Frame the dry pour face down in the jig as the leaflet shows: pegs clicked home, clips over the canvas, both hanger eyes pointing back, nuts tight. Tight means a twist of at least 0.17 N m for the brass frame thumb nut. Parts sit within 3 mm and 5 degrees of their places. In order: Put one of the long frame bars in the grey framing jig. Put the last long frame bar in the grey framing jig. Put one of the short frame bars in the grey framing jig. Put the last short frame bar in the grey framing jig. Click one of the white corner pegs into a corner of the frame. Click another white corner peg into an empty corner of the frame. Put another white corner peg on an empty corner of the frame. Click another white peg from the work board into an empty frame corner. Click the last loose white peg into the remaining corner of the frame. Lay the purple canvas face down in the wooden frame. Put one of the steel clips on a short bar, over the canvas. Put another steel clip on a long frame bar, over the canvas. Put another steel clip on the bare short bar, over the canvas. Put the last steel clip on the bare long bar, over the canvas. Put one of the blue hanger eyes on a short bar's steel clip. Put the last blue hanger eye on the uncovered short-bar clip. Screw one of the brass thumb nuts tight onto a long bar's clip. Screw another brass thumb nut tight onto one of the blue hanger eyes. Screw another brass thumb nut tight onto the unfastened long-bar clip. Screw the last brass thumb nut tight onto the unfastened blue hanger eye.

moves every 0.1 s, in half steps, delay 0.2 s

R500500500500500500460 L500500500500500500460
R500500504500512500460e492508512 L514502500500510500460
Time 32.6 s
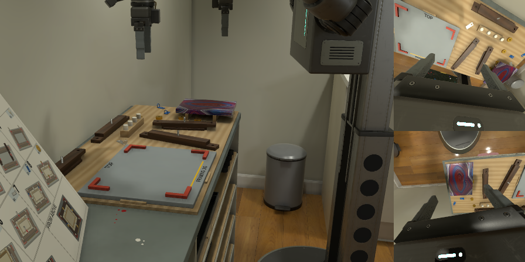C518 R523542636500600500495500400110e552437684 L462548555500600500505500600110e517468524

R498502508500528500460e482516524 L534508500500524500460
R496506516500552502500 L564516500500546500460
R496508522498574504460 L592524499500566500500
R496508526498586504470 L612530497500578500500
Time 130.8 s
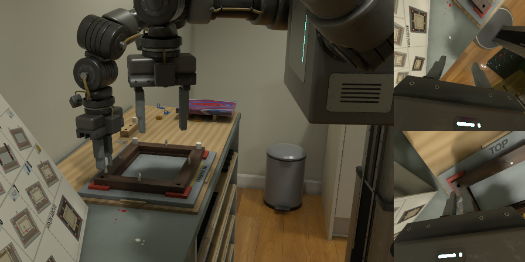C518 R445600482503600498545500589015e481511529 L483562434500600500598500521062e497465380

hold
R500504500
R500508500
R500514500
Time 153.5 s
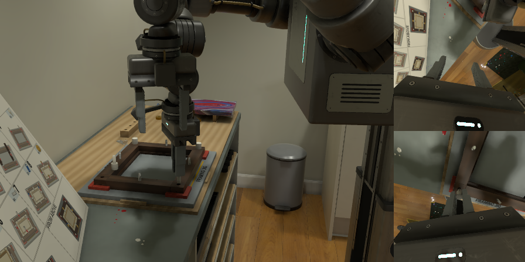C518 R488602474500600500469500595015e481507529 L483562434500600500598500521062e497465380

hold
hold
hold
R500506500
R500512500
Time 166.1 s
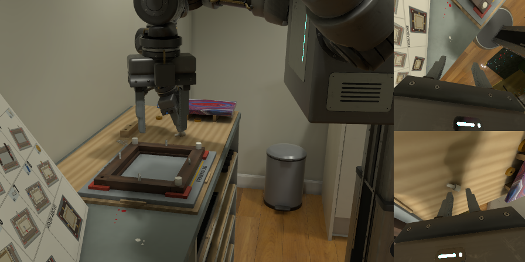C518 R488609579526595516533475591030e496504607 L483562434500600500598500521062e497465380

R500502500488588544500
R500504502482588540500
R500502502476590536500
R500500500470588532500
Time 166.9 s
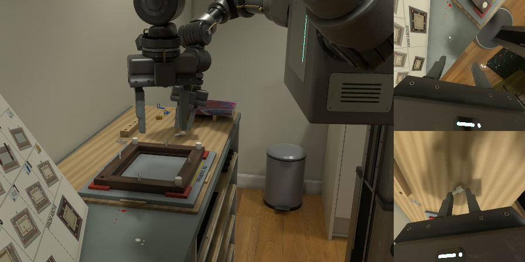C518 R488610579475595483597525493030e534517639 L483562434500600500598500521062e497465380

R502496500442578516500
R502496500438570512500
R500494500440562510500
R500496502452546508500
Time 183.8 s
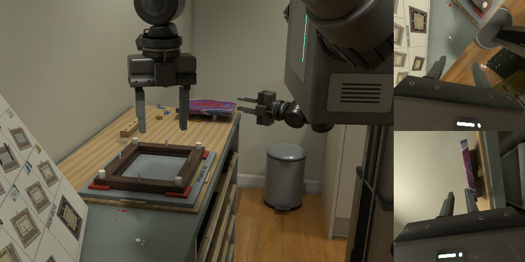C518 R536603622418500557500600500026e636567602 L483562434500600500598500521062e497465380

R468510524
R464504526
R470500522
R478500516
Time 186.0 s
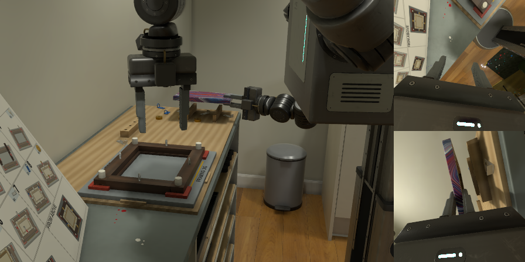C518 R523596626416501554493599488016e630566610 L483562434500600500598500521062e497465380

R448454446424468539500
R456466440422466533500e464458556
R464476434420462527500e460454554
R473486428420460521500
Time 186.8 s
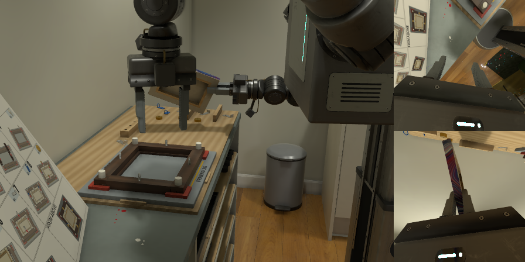C518 R508582602400501507493527404016e617549630 L483562434500600500598500521062e497465380

R485496424420458491500
R485496422420458485500
R487496424422458479500 L500500504
R489496424424458473500 L502502522500504500500
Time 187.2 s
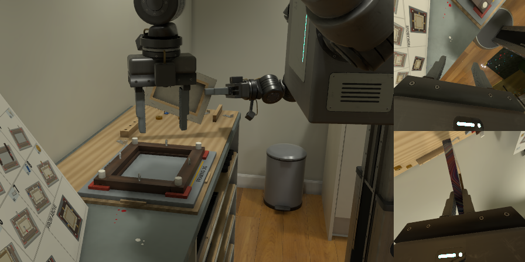C518 R504581584403500474524463410016e605543638 L483562434500600500598500521062e497465380

R487496424426458467500 L504506546500508500500
R485496426432456464500 L505510580500512500500
R483498428440454462500 L507512608500516500500
R481498428450452464500 L509514622500520500500e461498622
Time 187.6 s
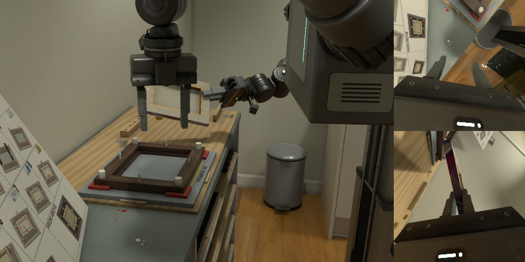C518 R502581568416501446531419450016e594541641 L483563443500600500599500517062e492464389

R477498430462448466500 L509514622500520500500e471500624
R472498432474444470500 L509514618502518500500e479504618
R468500432482440474500 L509514616502518500500
R464502432488438480500e416594467 L509516618502520500500
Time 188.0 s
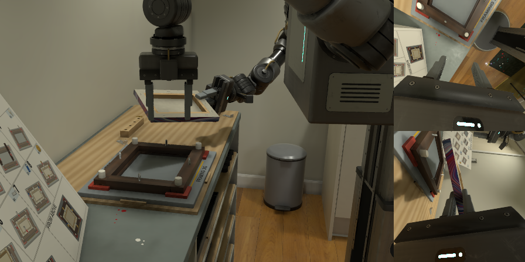C518 R497581553441501419519403485016e585548641 L485566468500600499600500503062e485465414

R462502436492436484500e392608451 L509516618500520500500
R462500438494436484500e366596441 L509514616500518500500
R464498442496440486500 L507512606502518502500
R468496448500446488500 L507510590502516502500
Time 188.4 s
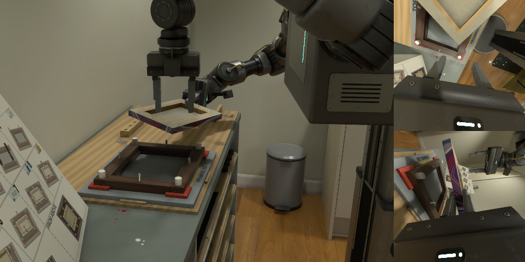C518 R491582540483500401509400498016e564567632 L486569492500600499599499489062e484468438

R474496456500456490500 L505510572502512500500
R482496470500468494500 L504506550502508500500
R488498480500480496500 L504504534
R494498490502490498500 L504500516
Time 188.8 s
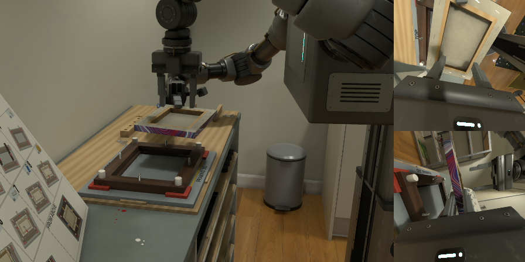C518 R486582531515500401501400500016e537569623 L487571508500600500598500480062e486471453

L502500506500502500500
hold
R500498498498500500500
hold
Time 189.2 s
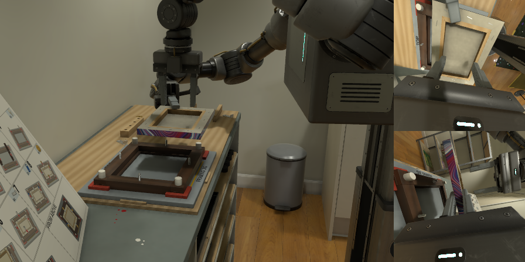C518 R485582530520501402500400499016e533568622 L487572510500600500598500479062e487472455

R500500500
L500504500
L502514500502500500500
L502528500e494514504
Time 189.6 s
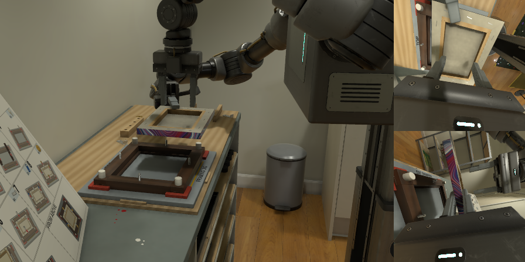C518 R485582530520500402500400500016e533568621 L487572510500600500598500479062e487472455

L500540498
L500542500
R500498500498500500500 L500536500
L500522500502500502517
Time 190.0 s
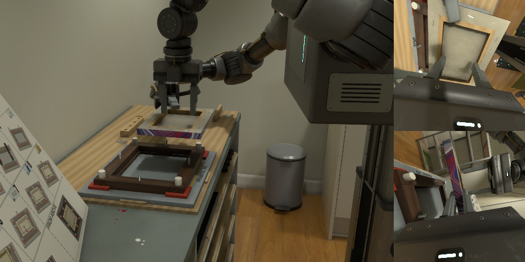C518 R485582530520501402500400500016e533568621 L487578510500600500598500479062e486475456

L500510500
hold
hold
hold
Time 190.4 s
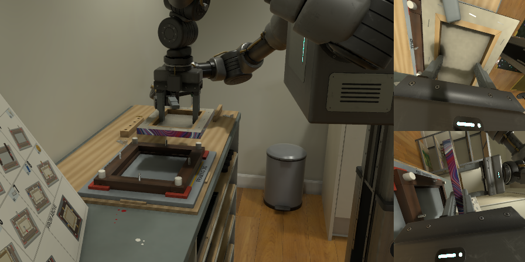C518 R485581530520500402500400500016e533568621 L487582510500600501598501479075e484479457

hold
R500500500500500500513
hold
hold
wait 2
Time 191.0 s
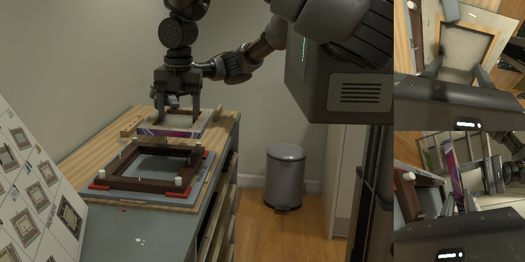C518 R485581530520500402500400500029e533568621 L487582510499600501598501479075e484479456

hold
R498498512
R496498530
R494500554504500500500
R493504570508500502492 L498500500
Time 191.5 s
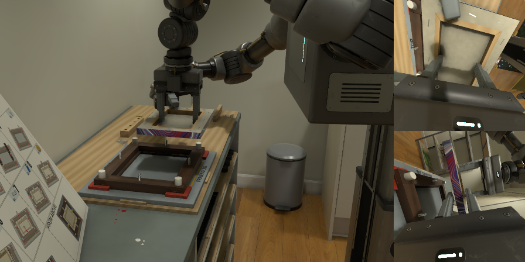C518 R484581533520500402500400500029e533567622 L487582510499600501598501479075e484479457

R497506580522500506500 L486508496498500498500
R501508584536500510500 L470518492
R507510590548500512500 L450532486496500498500
R511512592554498514500e508402546 L438544484496500498500
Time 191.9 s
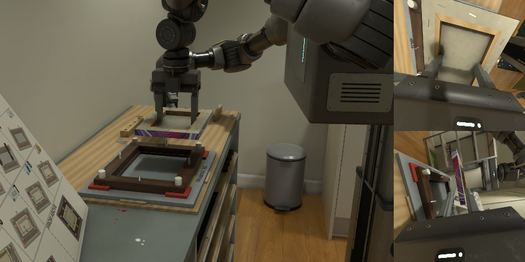C518 R483582546519511402503401490021e533559627 L485583510500600500598500479075e484479457

R511512596556496514500e512392542 L444552486496500498500e480552504
R511512598558496514500e514396534 L460556490496500500500e478562502
R511512598558498514500e516410526 L478554494e482562502
R513510598558498514500e518418520 L492548496e486556500
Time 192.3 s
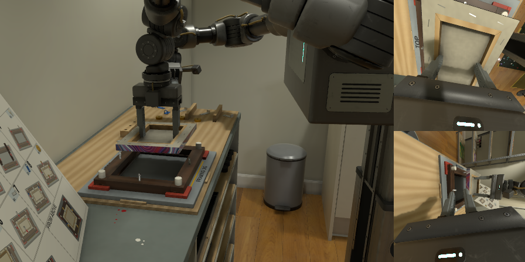C518 R485585568516552416514415450021e536535638 L473594507502600497598497479075e479491456

R513508600558496512500e514428514 L498534498500498500500
R511508602558496512500e514432512 L500522500
R511508602558496512500e516444510 L500510500500500500500
R511506602558496512500e518450506
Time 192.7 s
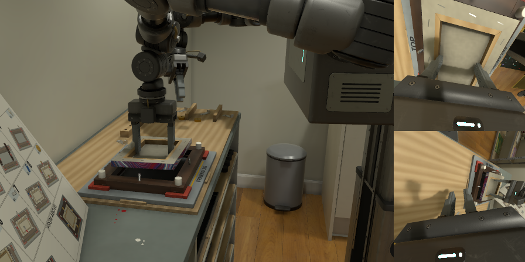C518 R487587586512579440522439424021e539523641 L472602506502600497598497480075e477498456

R509504602556496510500e512454502
R509502596554494510500e512460502
R507500580546496508500e508472500
R506500564538496506500e508478502
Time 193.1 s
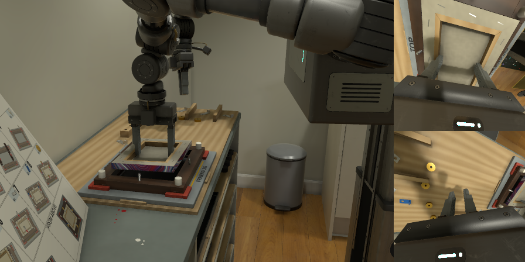C518 R489588608505597474528474408021e543513642 L472603506502600497598497479075e477500457

R504500544526498504500e500484498
R502500526516498502500e500492500
R500500512508500502500e498494498
Re498496498
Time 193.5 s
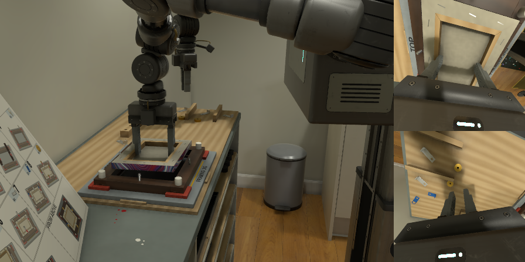C518 R490588620501600497531497405021e544508643 L472602506502600497598497479075e477499457

hold
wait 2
L500502500
L500508500
L500514500
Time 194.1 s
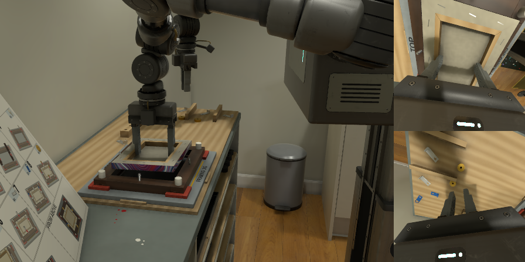C518 R490588621500600500531500405021e544507642 L472603506502600497598497479075e477499457

L500516500
L498512502502500498500
L498506504
L498502502
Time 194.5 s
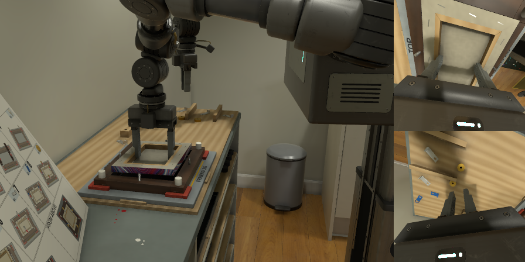C518 R490588621500600500531500405021e544507642 L472605507502600497598497479075e477502457

L498502502502502502500
L498504502504500504500
L500506500506500504500
L502508498
